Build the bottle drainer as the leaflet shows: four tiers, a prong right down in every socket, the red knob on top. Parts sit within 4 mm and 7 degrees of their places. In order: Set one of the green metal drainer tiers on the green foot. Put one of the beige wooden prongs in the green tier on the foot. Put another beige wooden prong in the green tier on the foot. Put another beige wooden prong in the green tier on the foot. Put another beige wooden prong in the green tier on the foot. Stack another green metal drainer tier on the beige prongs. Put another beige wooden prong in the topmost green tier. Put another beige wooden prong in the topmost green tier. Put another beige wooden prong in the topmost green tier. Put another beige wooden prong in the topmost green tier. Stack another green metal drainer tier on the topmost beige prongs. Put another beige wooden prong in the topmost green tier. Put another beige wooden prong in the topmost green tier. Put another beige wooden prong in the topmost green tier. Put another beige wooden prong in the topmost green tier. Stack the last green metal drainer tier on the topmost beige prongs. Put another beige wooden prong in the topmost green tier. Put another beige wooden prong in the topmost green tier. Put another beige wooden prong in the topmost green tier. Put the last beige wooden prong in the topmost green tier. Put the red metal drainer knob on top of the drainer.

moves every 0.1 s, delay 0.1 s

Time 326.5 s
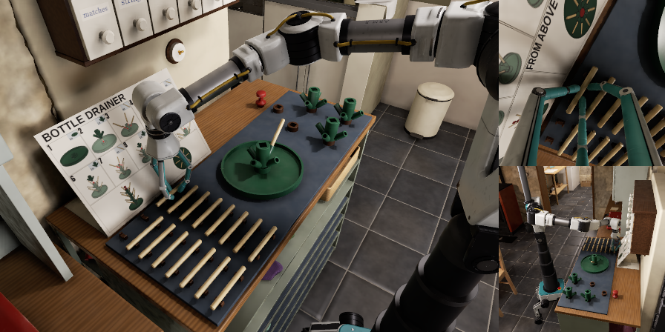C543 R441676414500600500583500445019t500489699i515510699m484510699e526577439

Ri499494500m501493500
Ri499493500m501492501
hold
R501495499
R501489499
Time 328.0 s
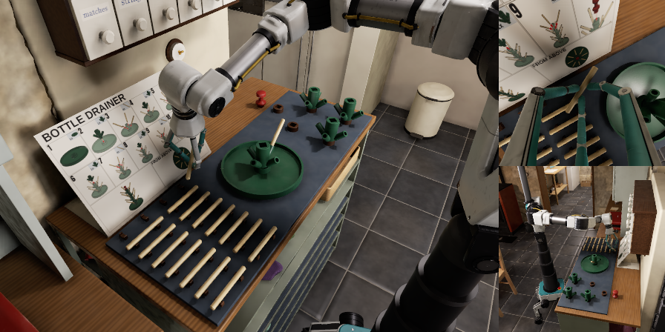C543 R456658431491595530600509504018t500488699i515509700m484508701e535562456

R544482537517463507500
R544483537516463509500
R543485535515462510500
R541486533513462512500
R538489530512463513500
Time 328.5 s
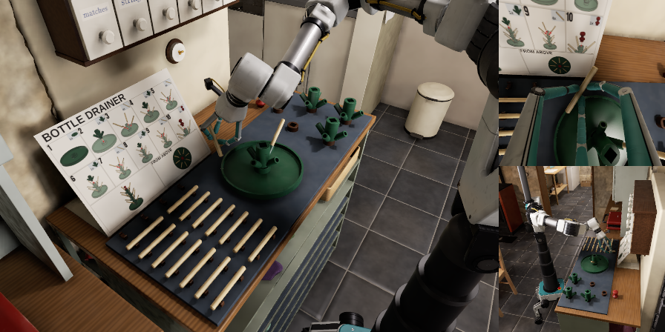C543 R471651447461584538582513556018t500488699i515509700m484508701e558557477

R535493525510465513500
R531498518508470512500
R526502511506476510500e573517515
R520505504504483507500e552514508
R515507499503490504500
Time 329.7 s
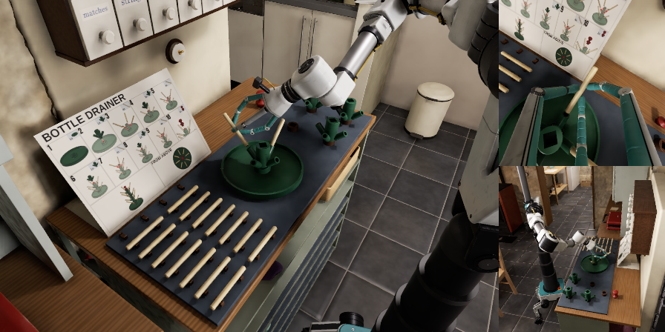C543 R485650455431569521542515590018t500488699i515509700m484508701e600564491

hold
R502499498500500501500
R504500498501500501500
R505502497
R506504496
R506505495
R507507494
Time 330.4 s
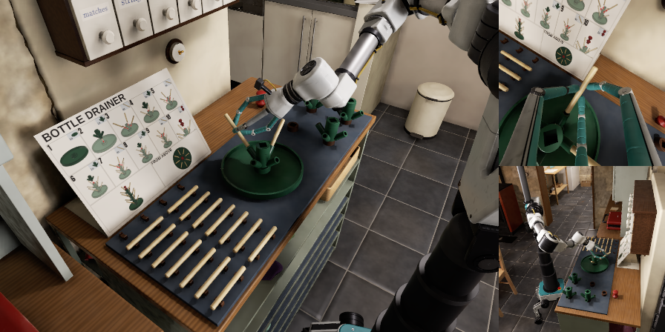C543 R486651455430568522542514590018t500488699i515509700m484508701e600565492

R508507493500499501500
R508508492
R509509493e507507500
R508508493500499500500e508509500
R507506494e507507500
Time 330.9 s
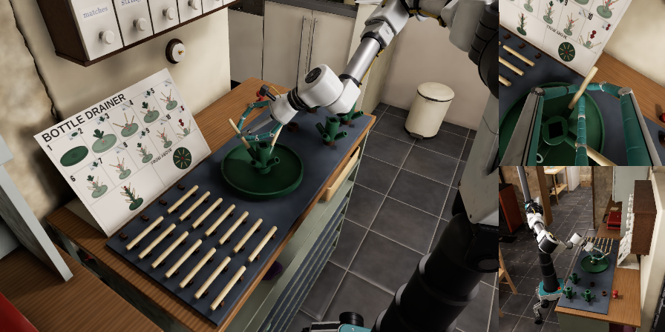C543 R489655453430568521541515590018t500488699i515509700m484508701e600567491

R505504495
R504502496
R503502497
hold
hold
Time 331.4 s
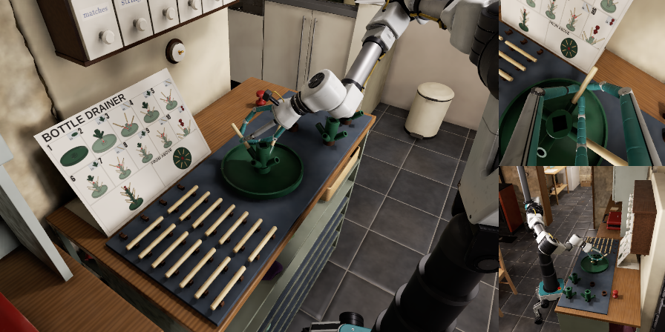C543 R491657451430568521541515590018t500488699i515509700m484508701e601569491

hold
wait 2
Rt500501500i500500499m500500499
R501497498t500501500i499500500m499500500
R500492498t500499500i501500500m499500500
R499484498500502499500t500499499i502500500m498500500
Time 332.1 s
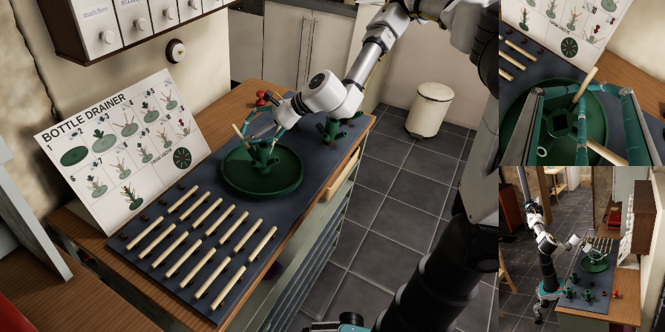C543 R491657451430568521541515590020t500487700i515510700m484509700e601569491

R492476492499507497500t500498500i503501500m498500500
R485471482497514494500t500497500i503502500m497501500
R473472469495522491500t500490501i506504500m494504500
R466476459493528488500t500490500m495503499
R459482452492532487500i502501499
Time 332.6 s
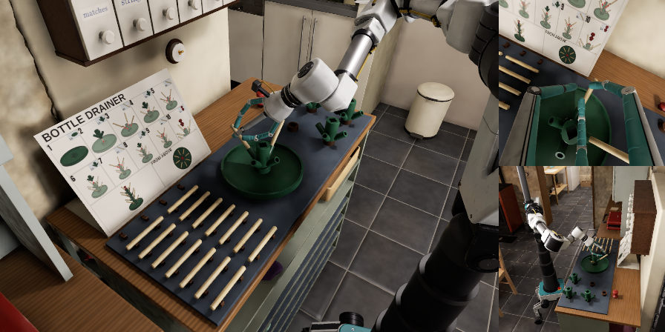C543 R486649446438574528556515582034t500479700i521513700m479512700e591567490

R456487447491534487500m500500499
R454493444490534488500
R453500443489533489500
R452506443488532490500
R451511442487531492500e437508435
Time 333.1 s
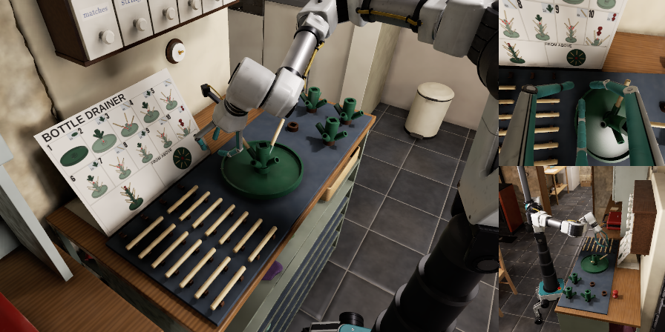C543 R468646426469587539588512545037t500475699i522513699m478512699e549563470

R452514443486530493500e446512435
R452516444486530495500e454516434
R453518445485530496500e461519434
R453519447484531497500e467519433
R455518450483532499500
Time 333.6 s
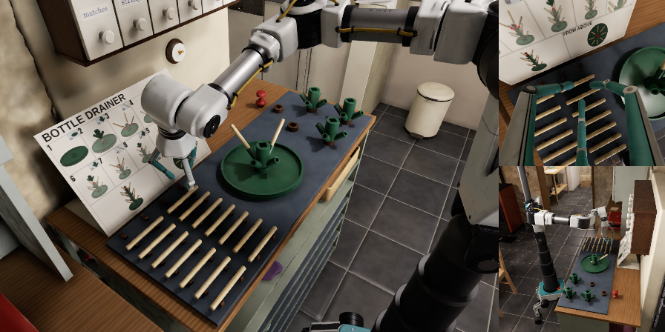C543 R450654402493595529600507501037t500475699i522513699m478512699e526568442

R457518453483533500500
R462517458484532502500
R468518464485530503500
R476519473488524503500
R483518481491518503500
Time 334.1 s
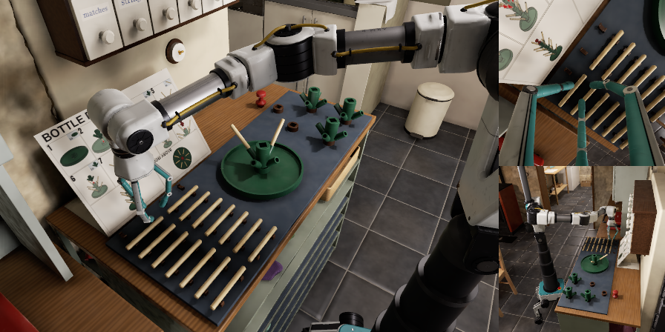C543 R434662383502600507590501456037t500475699i522513699m478512699e517576416

R491516488495511503500
R496512493
R499507497
hold
hold
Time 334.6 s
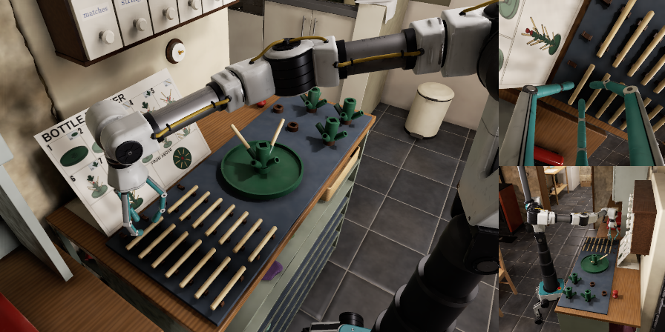C543 R430668379500600500584500445037t500475699i522513699m478512699e517580408

R501499499500500500500
hold
hold
hold
hold
hold
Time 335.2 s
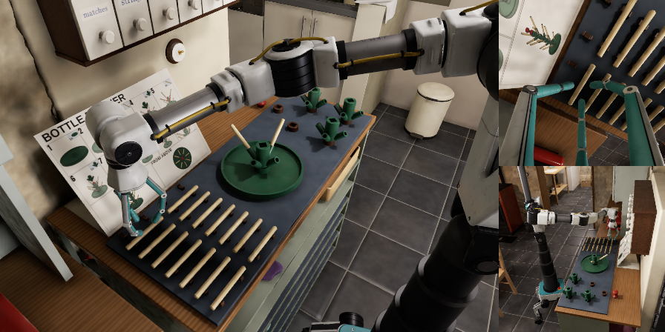C543 R430668379500600500584500445037t500475699i522513699m478512699e517580408

R502499499
R503499499
hold
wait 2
R502504498
R502511498500500501500
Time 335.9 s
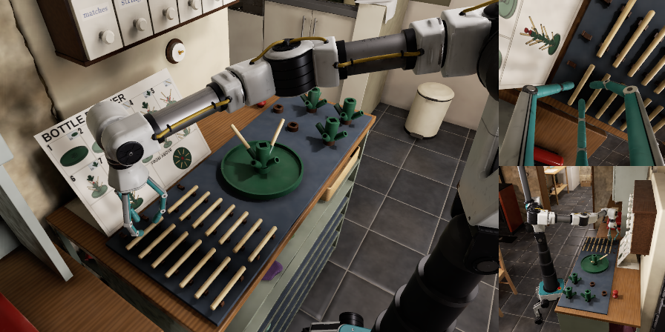C543 R430668379500600500584500445037t500475699i522513699m478512699e517580408

R502517498
R501519499
R501515499
R502510499
hold
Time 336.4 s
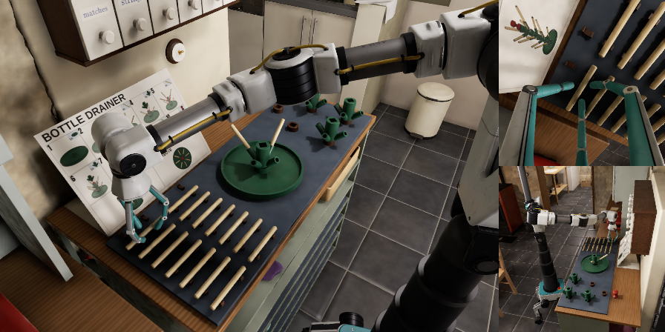C543 R430675378500600500584500445037t500475699i522513699m478512699e517584406

hold
hold
hold
Rt500506501i494496500m507496500
hold
Rt500506500
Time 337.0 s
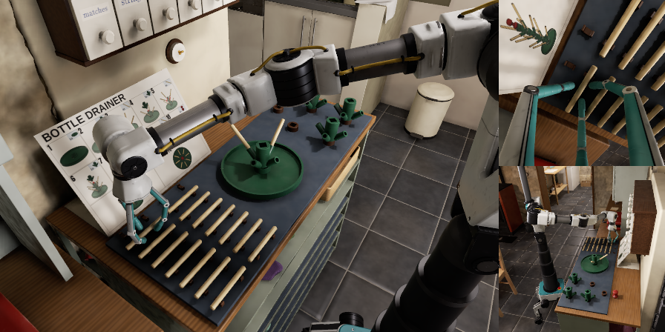C543 R431676378500600500584500445030t500478700i519511699m481510699e517584406

Rt500508499
Rt500508499
hold
Rt500505500i499500500
Rt500507500i499499501
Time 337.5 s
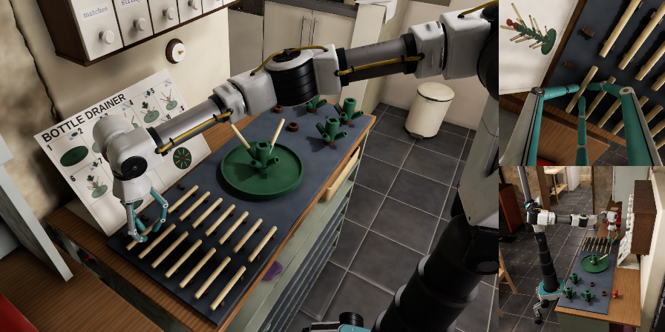C543 R431676378500600500584500445020t500487700i516509699m485509699e517584406

Rt500508500
Rt500508498i498497500m501498500
Ri498495499m501496500
Rt500504497i498494498m501495500
hold
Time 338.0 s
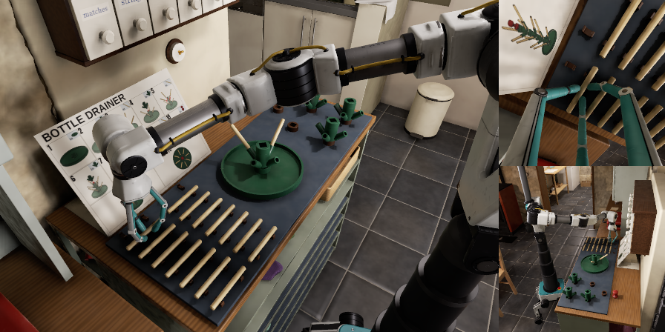C543 R430676379500600500584500445019t500489701i515510700m485510700e517584406

hold
R502492499
R503485500500502500500
R511476503502506499500e500488519
R521472507505511498500e501485528
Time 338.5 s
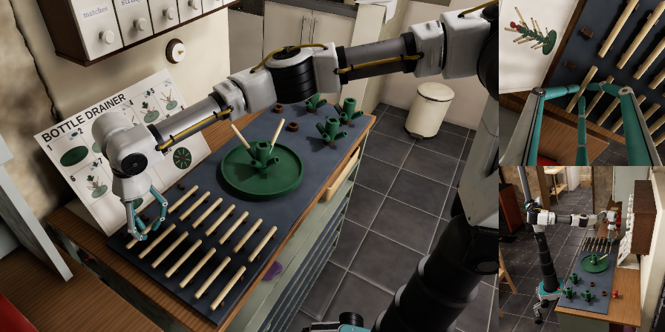C543 R431673379500600500583500444018t500488700i515508699m485509700e517584407

R535471514509518496500
R545473519511523494500
R555476524512528491500
R561479527512530489500
R564480530512530488500e512493536
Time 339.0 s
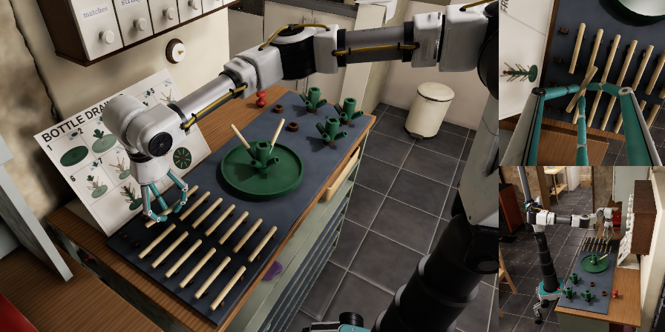C543 R447663387508599512564504423018t500488700i515508699m485509700e520578423

R566481531511530487500e514493537
R567482533510529487500e516489539
R568483533508528486500e517481540
R569483535507527486500e519471542
R569483535506527485500e522470542
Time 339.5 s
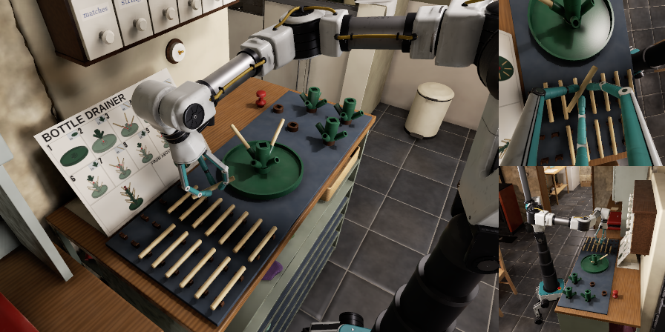C543 R475656401530594518529509405018t500488700i515508699m485509700e526574440

R569484535505527484500e526471542
R569485535503528483500e531478543
R567486535502530482500e534486542
R565488535500531482500
R560491534499531482500
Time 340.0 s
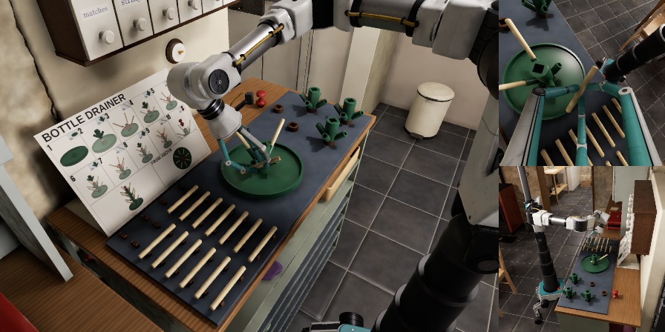C543 R504649415554584506492513401018t500488700i515508699m485509700e537563459

R553495531497529483500
R541501526497524486500
R528506520497519489500
R516509513498512493500
R507509507499507495500
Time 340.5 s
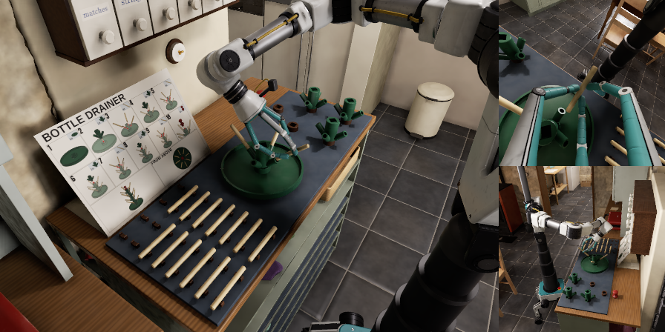C543 R523648426568571481460514409018t500488700i515508699m485509700e553565473

R502506503
hold
hold
hold
hold
hold
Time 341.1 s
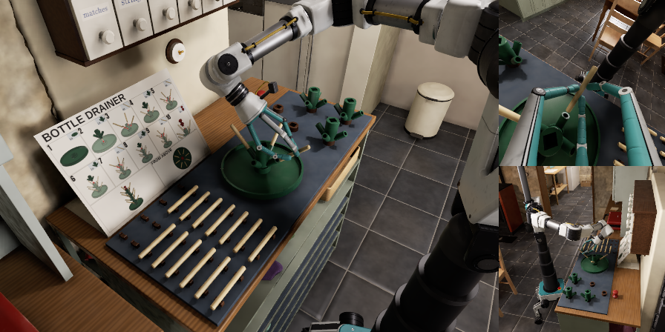C543 R524651427569569478457515411018t500488700i515508699m485509700e554567474

hold
hold
hold
R500499498
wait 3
R501499499
hold
hold
R500500500500499501500
R498501502
R497502502
